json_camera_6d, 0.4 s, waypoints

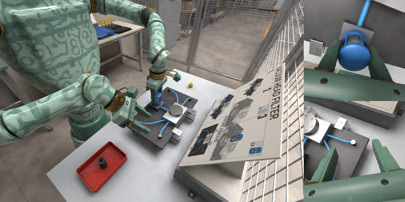R -19 76 488, 69 54 48, -1 67 -74, 60. L 23 -17 670, -1 73 68, -51 58 -63, 46. Camera 568, 1 -73 -68
{"right": {"position": [-0.019, 0.076, 0.488], "rotation": [0.719, -0.512, -0.470, -0.007, 0.671, -0.742], "gripper": 0.060}, "left": {"position": [0.023, -0.017, 0.670], "rotation": [0.859, 0.352, -0.371, -0.512, 0.584, -0.630], "gripper": 0.046}}

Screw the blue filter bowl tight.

{"right": {"position": [-0.019, 0.075, 0.488], "rotation": [0.719, -0.512, -0.470, -0.007, 0.671, -0.742], "gripper": 0.060}, "left": {"position": [0.022, -0.016, 0.671], "rotation": [0.162, 0.671, -0.724, -0.987, 0.106, -0.122], "gripper": 0.034}}
